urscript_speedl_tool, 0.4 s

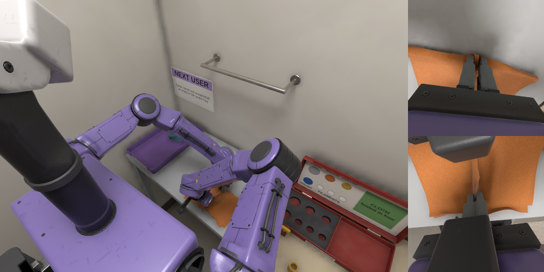R -44 806 463, 19 95 23, 78 0 -63, 4. L 28 824 539, 0 100 0, 78 0 -62, 12. Base. Camera 1638, -5 68 73, 100 7 0

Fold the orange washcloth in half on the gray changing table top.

speedl(in_tool([0.000, 0.000, 0.000, 0.00, 0.00, 0.00]), a=5) # right
rq_move(255) # right
speedl(in_tool([0.000, -0.013, 0.000, 0.01, 0.01, 0.00]), a=5) # left
rq_move(244) # left
set_base([0.000, 0.000, 0.000])
